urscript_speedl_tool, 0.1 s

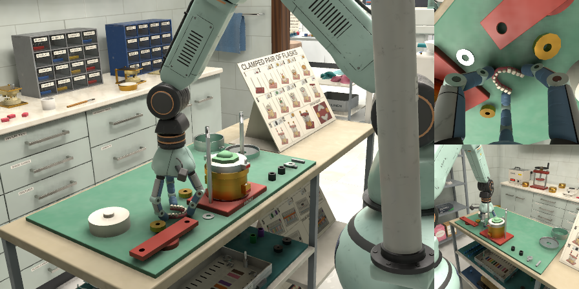R -110 472 952, 0 100 0, -98 0 21, 53, tips 0 -31 147, 32 17 148, -32 17 147. Base. Camera 499, -1 32 95, 100 4 0

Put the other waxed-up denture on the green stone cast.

speedl(in_tool([0.000, 0.002, -0.008, 0.00, 0.00, 0.00]), a=5)
rq_move(187)
set_thumb([0.000, 0.019, -0.004])
set_index([-0.026, -0.013, -0.008])
set_middle([0.026, -0.013, -0.008])
set_base([0.000, 0.000, 0.00])
